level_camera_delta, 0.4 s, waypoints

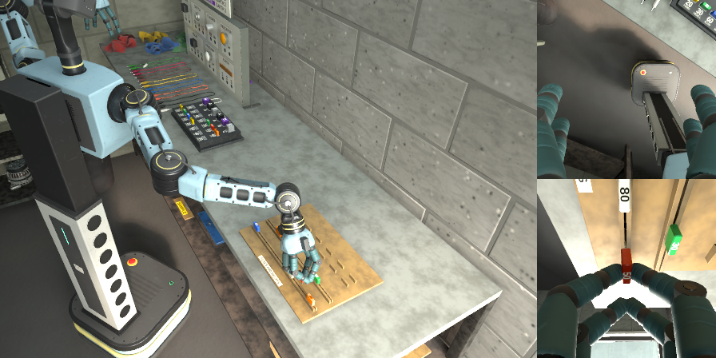R 105 889 700, 23 89 -39, 87 -1 49, 1, tips 19 -9 130, 19 9 131, -19 5 129, -19 -5 129. L -633 567 1623, 0 100 0, 86 0 -51, 112, tips 19 66 131, 19 -66 131, -19 -66 131, -19 66 131. Base. Camera 1828, 1 63 78, 100 -1 0

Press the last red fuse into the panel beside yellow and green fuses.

R500493499500500500499t500530479i500456461m500462465r500539465 L500500500
